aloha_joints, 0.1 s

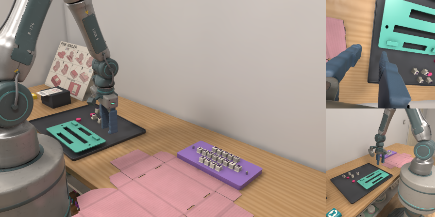R joints -16 24 134 13 21 4, 395 126 847, 0 8 -100, 0 100 8, 48. Torso joints 145. Base. Camera -66 -869 1371, 55 74 -38, 81 -59 2
[-0.282, 0.413, 2.342, 0.224, 0.367, 0.071, 0.53, 0.145, 0.000, 0.000, 0.000]

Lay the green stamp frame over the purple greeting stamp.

[-0.398, 0.435, 2.361, 0.304, 0.333, 0.020, 0.53, 0.145, 0.000, 0.000, 0.000]
